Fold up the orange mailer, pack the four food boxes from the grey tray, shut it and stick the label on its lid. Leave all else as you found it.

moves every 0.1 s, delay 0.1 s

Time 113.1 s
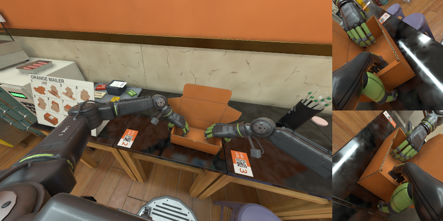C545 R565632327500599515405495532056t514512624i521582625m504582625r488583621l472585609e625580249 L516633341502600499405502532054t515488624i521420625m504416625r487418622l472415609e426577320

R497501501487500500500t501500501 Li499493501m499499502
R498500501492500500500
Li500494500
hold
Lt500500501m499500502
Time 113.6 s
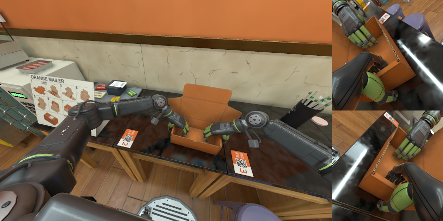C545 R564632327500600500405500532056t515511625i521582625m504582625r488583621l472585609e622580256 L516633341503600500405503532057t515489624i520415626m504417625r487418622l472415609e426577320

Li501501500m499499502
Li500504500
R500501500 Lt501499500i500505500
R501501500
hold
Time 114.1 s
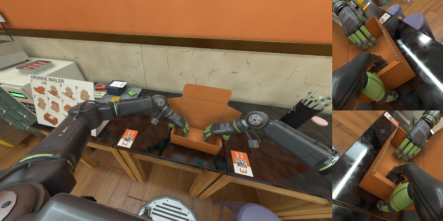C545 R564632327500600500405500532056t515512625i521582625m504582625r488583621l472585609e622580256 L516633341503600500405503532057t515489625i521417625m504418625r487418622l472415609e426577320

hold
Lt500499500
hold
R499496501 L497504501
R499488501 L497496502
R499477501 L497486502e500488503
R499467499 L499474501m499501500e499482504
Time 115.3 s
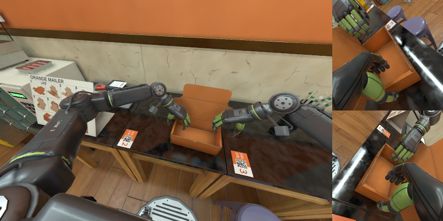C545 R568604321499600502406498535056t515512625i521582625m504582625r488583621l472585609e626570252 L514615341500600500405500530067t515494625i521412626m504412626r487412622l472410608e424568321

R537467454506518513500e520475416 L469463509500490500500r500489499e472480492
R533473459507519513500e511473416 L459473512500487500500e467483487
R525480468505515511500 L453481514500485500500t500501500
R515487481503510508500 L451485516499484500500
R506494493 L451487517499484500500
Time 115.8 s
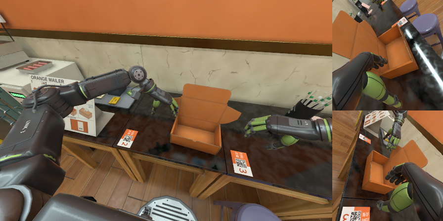C545 R584589302481597516422475558056t515512625i521582625m504582625r488583621l472585609e633557214 L494599348500600501400500508096t515509624i521397625m504397625r487397621l472399604e409559316

L458487515500486500500
L467490511500490501500
L479493505500494501500
L491496501500497500500
hold
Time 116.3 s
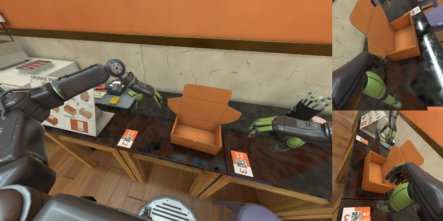C545 R585588301479597516424474560056t515512625i521582625m504582625r488583621l472585609e633555209 L477594353500600500401500489096t515509624i521397625m504397625r487397621l472399604e396557307

hold
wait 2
R499499498 L500499499
L501499499
hold
hold
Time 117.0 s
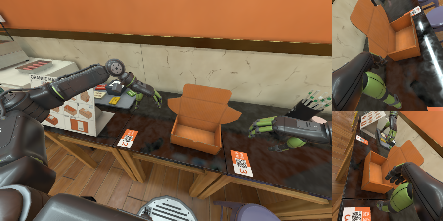C545 R585588300480597516424474560056t515512625i521582625m504582625r488583621l472585609e633555209 L477594353500600500401500488096t515509624i521397625m504397625r487397621l472399604e396557307

hold
R499497499 L499497499e499493500
R499491499e500492500 L499492499e500489500
R500483499e500484500 L499484500e500484500
R500477499e500480500 L499477500e501480501
R499475499e500480501 L499474499e501479501
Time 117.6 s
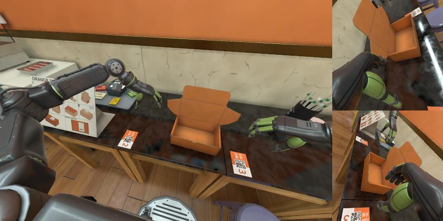C545 R585587300480597516424474560056t515512625i521582625m504582625r488583621l472585609e633555209 L477593353500600500401500488096t515509624i521397625m504397625r487397621l472399604e396556307

R499475499e500480501 L500475499e500479500
R499478499e500480501 L500479499e500480500
R500479499e500480500 L499480499e500480500
R500480499e500480500 L499479499e500480500
R499480499e500480500 L499479499e500480500
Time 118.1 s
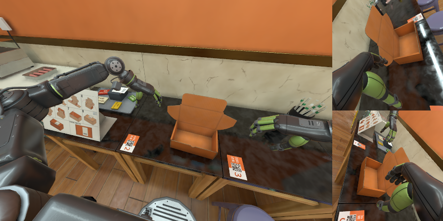C545 R585586300480597516424474560056t515512625i521582625m504582625r488583621l472585609e633555209 L477592353500600500401500488096t515509624i521397625m504397625r487397621l472399604e396555307

R499481499e500480500 L499481498e500481500
R499484499e500480500 L499485499e500482500
R499492499e500487500 L500492499e500488500
hold
hold
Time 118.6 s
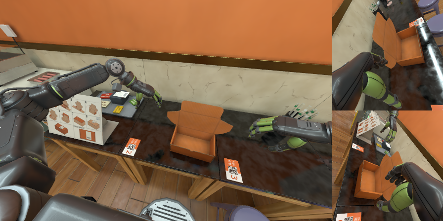C545 R585588300480597516424474560056t515512625i521582625m504582625r488583621l472585609e633555208 L477594353500600500401500488096t515509624i521397625m504397625r487397621l472399604e396556307

L499498499
hold
hold
B499502497
B496507490
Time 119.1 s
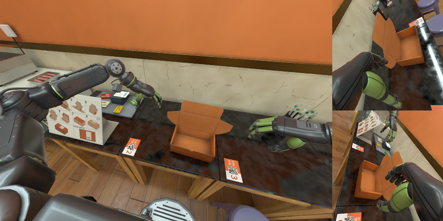C545 R585588300480597516424474560056t515512625i521582625m504582625r488583621l472585609e633555208 L477594353500600500401500488096t515509624i521397625m504397625r487397621l472399604e396556307

B493513481
B490520473
B487525465
B484531458
B481536451
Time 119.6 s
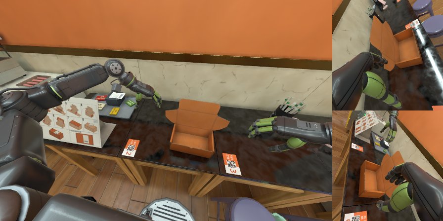C545 R584588300479597516424474560056t515512625i521582625m504582625r488583621l472585609e632554208 L477594353500600500401500488096t515509624i521397625m504397625r487397621l472399604e395556306

B479541444
B478545438
B477549433
B475552428
B473555424
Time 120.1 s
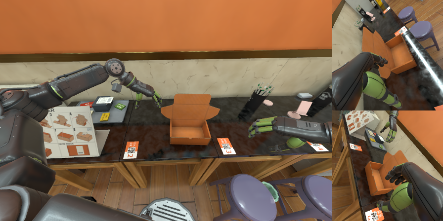C545 R585588300479597516424474559056t515512625i521582625m504582625r488583621l472585609e629555204 L477594353500600500401500488096t515509624i521397625m504397625r487397621l472399604e394556309

R499498499 B472558422
B472560419
B472560419
B472560418
B472560418
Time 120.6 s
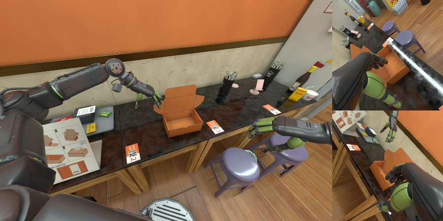C545 R585588301480597516424474559056t515512625i521582625m504582625r488583621l472585609e633555209 L477594354500600500401500488096t515509624i521397625m504397625r487397621l472399604e396556308

B473559419
B473557422
B474555425
B475552429
B476549434
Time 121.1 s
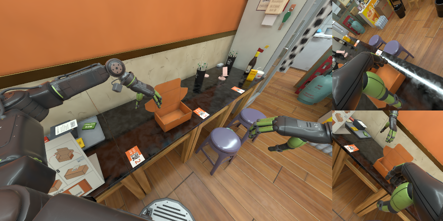C545 R585588300479597516424474560056t515512625i521582625m504582625r488583621l472585609e633555209 L477594353500600500401500488096t515509624i521397625m504397625r487397621l472399604e396556307

B478545439
B480540445
B482535452
B485530458
B488524466
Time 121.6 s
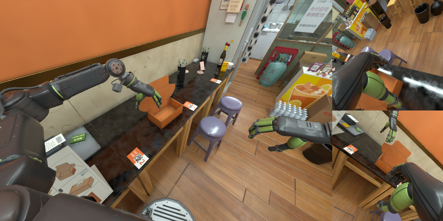C545 R585588300480597516424474560056t515512625i521582625m504582625r488583621l472585609e633555209 L478594353500600500401500488096t515509624i521397625m504397625r487397621l472399604e397556307

B490518474
B493513482
B496507491
hold
hold
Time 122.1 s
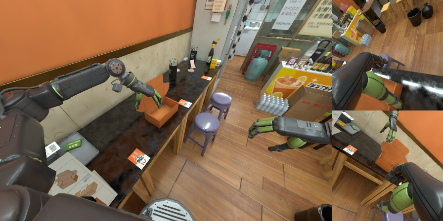C545 R585588300480597516424474560056t515512625i521582625m504582625r488583621l472585609e634555209 L478594353500600500401500488096t515509624i521397625m504397625r487397621l472399604e397556307

hold
hold
hold
hold
hold
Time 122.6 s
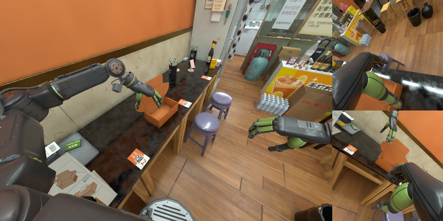C545 R585588300479597516424474560056t515512625i521582625m504582625r488583621l472585609e633554208 L477594353500600500401500488096t515509624i521397625m504397625r487397621l472399604e396556307

hold
hold
Lt500501500i500499500
Lt500507497i500491496m500495498r500498500l500499500
Lt500517492i500484492m500486493r500490496l499494497
Lt501523487i500479487m500479489r500481490l499488492
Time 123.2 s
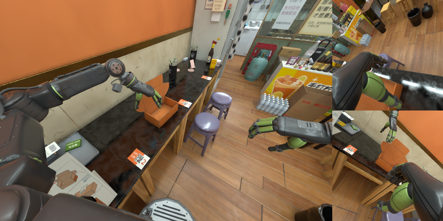C545 R585588300480597516424474560056t515512625i521582625m504582625r488583621l472585609e633554208 L477594353500600500401500488096t515512623i521394624m504395624r487396621l472399604e396556307

Lt499521486i500478484m500479487r501479487l498480484
Lt498512489m500486490l498481482
Lt499505494m500492494r500491493
Lm500497497r500494495l499494493
Lt501501499
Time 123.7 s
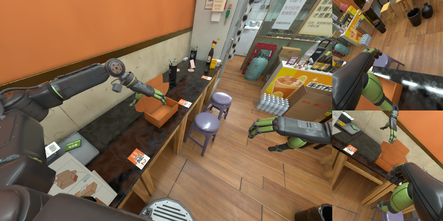C545 R585588300480597516424474560056t515512625i521582625m504582625r488583621l472585609e633554208 L477594353500600500401500488096t514536607i521371608m504370609r488372607l470378587e396556307

L493502498500496500500t501496504i500506505m500506504r500505504l501504505
L482506496500488500500t500495505m500505504r500505504l502505505
L469511494500479500500i500506505m500505504r500505504
L459515492500472500500t500496503i500505504m500504504r500504504l501502502
L453518490500468500500
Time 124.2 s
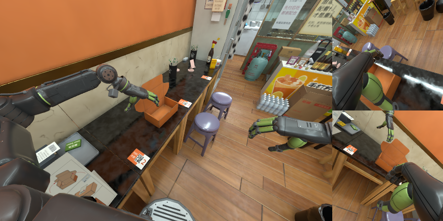C545 R585588300479597516424474560056t515512625i521582625m504582625r488583621l472585609e633554208 L468597352500600500406500466096t515531611i521377613m504375613r488375609l471381590e389556300

L453519490500467500500t500497502
L454519491500467500500t500499500i500502501
L454519491500467500500t500496503i500504502m500502501
L455518491500467500500t500501500i500501500m500501500
L455518491500467500500t500497502i500502501m500502501
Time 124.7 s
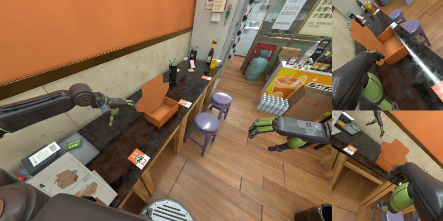C545 R585588300480597516424474560056t515512625i521582625m504582625r488583621l472585609e633555209 L443608347500600500444500417096t515527614i521382616m504379616r488378612l471382591e375556278

L454517491500467500500t500493503i500504501m500503501
L454516490500467501500t500500499i500498499m500499500
L455515488500467501500
L455512487500467500500
L455509485500467500500t500502499e496498479
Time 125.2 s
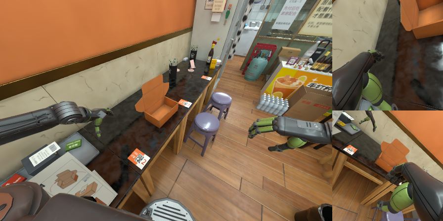C545 R585588300480597516424474560056t515512625i521582625m504582625r488583621l472585609e633555209 L418618342500600500504500400096t515525615i521380615m504379616r488378612l472382591e370553262

L455507483499467500500e497500481
L455504481500467500500
L455502479500467501500
L456501477499467501500
L457499476499467500500
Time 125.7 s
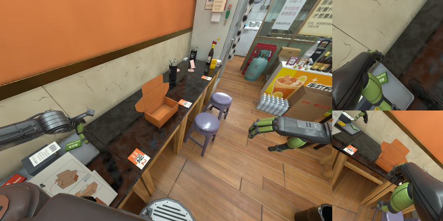C545 R585588300480597516424474560056t515512625i521582625m504582625r488583621l472585609e633555209 L391621331500600500566500425096t515526614i521380615m504379616r488378612l472382591e369551249

L458499475500467500500
L460501473500467501500e500501486
L461502470499467501500
L464503468499467500500
L466504466500467500500
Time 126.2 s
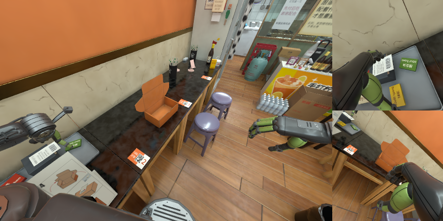C545 R585587300480597516424474560056t515512625i521582625m504582625r488583621l472585609e633555209 L371621317500600500596500473096t515526614i521380615m504379616r488378612l472382591e369551242

L468506464500467501500
L470507462499467501500
L472508460499467500500e501502486
Re500499500 L473509459500468500500
L474509460500468500500e502500488
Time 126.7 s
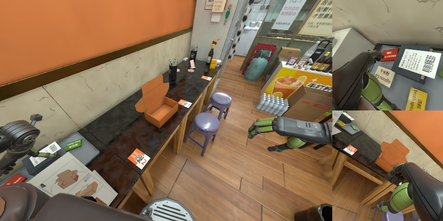C545 R585588300480597516424474559056t515512625i521582625m504582625r488583621l472585609e633555209 L354626296500600500594499535096t515526614i521380615m504379616r488378612l472382591e370551235

L473509459499467500500e502499490
L473508459499467501500e502501490
L477508464500472501500
L483505474500479500500
L490502484500487500500
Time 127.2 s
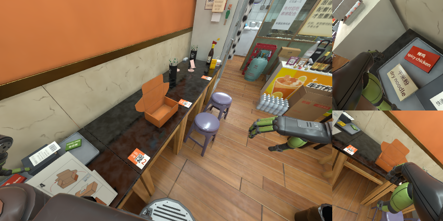C545 R585587300480597516424474560056t515512625i521582625m504582625r488583621l472585609e633555209 L341631275500600501560500580096t515526614i521380615m504378616r488378612l472382591e371551229

L497500494
hold
L501499501499500500500
hold
hold
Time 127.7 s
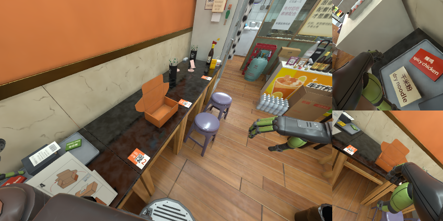C545 R585587300480597516424474560056t515512625i521582625m504582625r488583621l472585609e633555209 L339631272500600500553500585096t515526614i521380615m504379616r488378612l472382591e371552228

hold
hold
L501499502
hold
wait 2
L500513499
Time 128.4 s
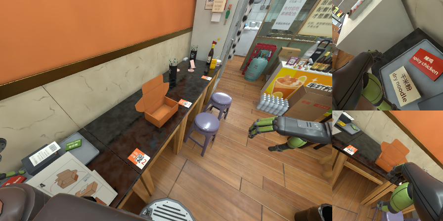C545 R585587300480597516424474559056t515512625i521582625m504582625r488583621l472585609e633555209 L339631273500600500553500585096t515526614i521380615m504379616r488378612l472382591e371552229

L500528498
L500534498
L500534498e497509513
L500536499
L500536499
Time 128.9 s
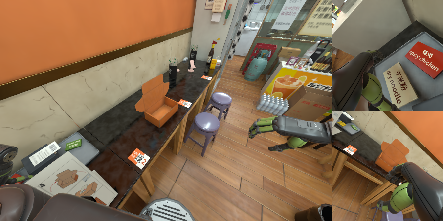C545 R585587300480597516424474560056t515512625i521582625m504582625r488583621l472585609e633555209 L339645272500600500553500585096t515526614i521380615m504378616r488378612l472382591e370554234

L500528500
L500518500t500498502i500506504m500506504r500507505l500504504
L501507500t500488508i500512508m500512508r500513508l500510508
L501501500m500512508r500513508l500511509
Li500506504m500512506r500513505l500511508
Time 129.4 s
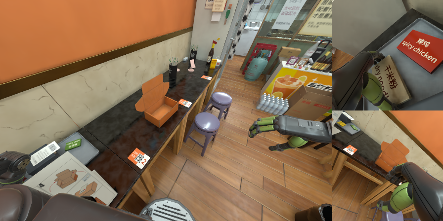C545 R585587300480597516424474560056t515512625i521582625m504582625r488583621l472585609e633555209 L339658272500600500553500585096t515524617i521384618m504384620r488384617l472386595e369556243

Lt501486505i500506502m500501499r500502500l500505504
Lt500473508i500511504m500503499r500503501
Lt499461508i500517504m500506499
Lt499458507i500520505m500509501r500504501
L500499500t500460507i500520506m500510502r500506502
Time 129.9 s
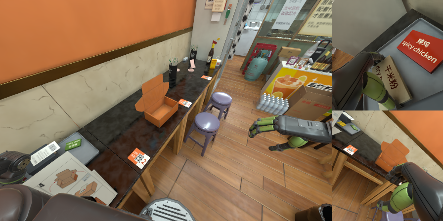C545 R585587300480597516424474560056t515512625i521582625m504582625r488583621l472585609e633555209 L339658272500600500553500585096t515520620i521386620m504387622r488387619l472396602e369556243

L500493499m500511502r500507502
L500485500t499463506i500521506
L501473500
L502461501500501501500e503493475
Re500496499 L506449507500505500500e504491473
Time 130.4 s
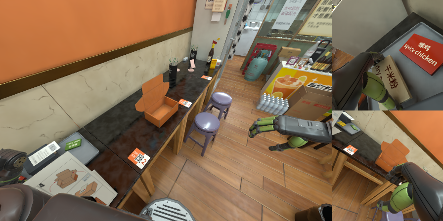C545 R585587300480597516424474560056t515512625i521582625m504582625r488583621l472585609e634555209 L339652272501600500553500585096t516517621i521386620m504387622r487387619l472396602e370555238

Re500498498 L512443517500510500500e504489479
L521450530500519500500e502491493
L528462543500527500500e499494506
Re500501500 L532477550500531500500t498464506r501507502e497498516
L534488553500533500500e496499523
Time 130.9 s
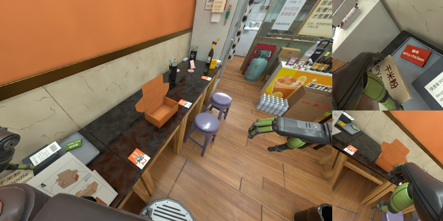C545 R585588301480597516424474559056t515512625i521582625m504582625r488583621l472585609e633555209 L346628284500600500574500567096t516517621i521386620m504387622r487387619l472396602e371552231

L535492552499533500500e496503524
L535491550500533499500
L538493547500533499500
L540493544500532500500
L544495541501533500500
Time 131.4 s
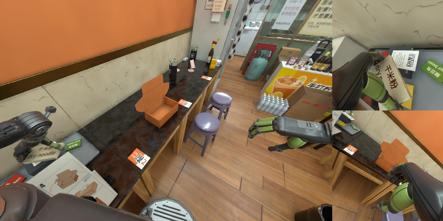C545 R585588300480597516424474560056t515512625i521582625m504582625r488583621l472585609e633555209 L365622311500600499599500511096t515518620i521386620m504387622r488387618l472396602e369552244

L546497536501533499500
L549499533500533499500
L552500530500533500500t497465506i499522506
L554501528501532500500
L555501525501532499500
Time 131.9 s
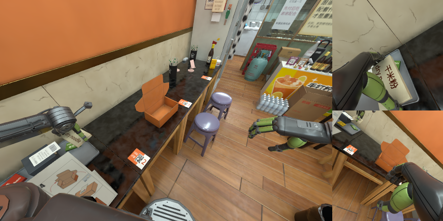C545 R585588300480597516424474560056t515512625i521582625m504582625r488583621l472585609e633555209 L391621331500600499587500450096t515518620i521386620m504387622r488387619l472396602e370553258

L556502522500533499500
L557503519500533500500
L558505515500533500500t500465507m501511502
L559506511500533499500
L559507509501533499500e511506528
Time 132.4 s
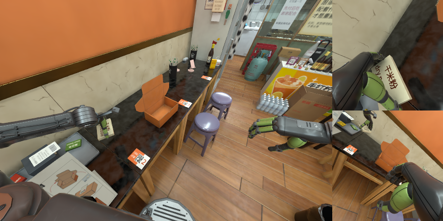C545 R585588300480597516424474560056t515512625i521582625m504582625r488583621l472585609e633555209 L421623342499600499541500409096t514518620i521386620m504387622r488387619l472396602e373557273

L559508508501532499500e515505531
L558507513500532499500
L556508519500533500500
L553507530500532500500
L550507539500530499500
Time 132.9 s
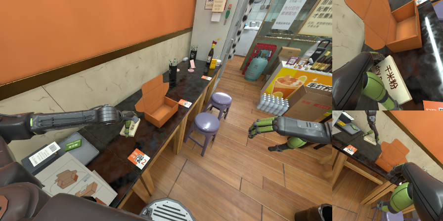C545 R585588300480597516424474560056t515512625i521582625m504582625r488583621l472585609e633555209 L453628350499600500480500402096t514519620i521387620m504387622r488387619l472396602e382561291

L544506548501525499500e538503540
L538506554501519499500t501465507m500511502r500506502e543500539
L535505557501513499500
L533504557501507499500
L531504555501503500500
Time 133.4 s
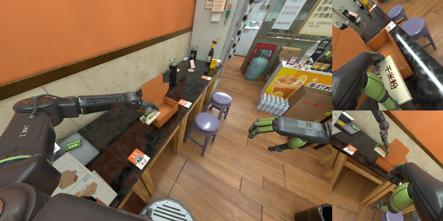C545 R585588300480597516424474560056t515512625i521582625m504582625r488583621l472585609e633554208 L477633376500600499440499420096t514519620i521387620m504388622r488388619l472396602e405563313

L528504553
L523502544
L516501533
L507499520
L500499507
